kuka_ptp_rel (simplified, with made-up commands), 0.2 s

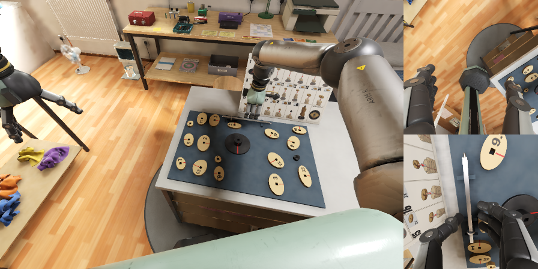R joints 94 28 -127 52 -64 24 -41, 643 -359 86, 0 -1 -100, -93 36 0, 27, tips 0 -23 145, 23 21 146, 0 21 146, -23 21 146. L joints 139 46 -135 101 -79 30 -111, 496 344 333, 1 1 -100, 40 -91 0, 126, tips 0 76 145, 23 -74 147, 0 -74 147, -23 -74 147. Torso joints 740. Base. Camera 100 -14 684, 60 -11 -79, -19 -98 0

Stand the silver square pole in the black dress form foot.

R: PTP_REL {A1 -1.88, A2 -1.55, A3 -0.14, A4 -3.87, A5 0.50, A6 1.00, A7 -1.43}
R: GRIP(27.1)
L: PTP_REL {A1 0.34, A2 -0.12, A3 0.06, A4 -0.14, A5 -0.35, A6 0.33, A7 -0.19}
SET_torso({t1 -3.4})
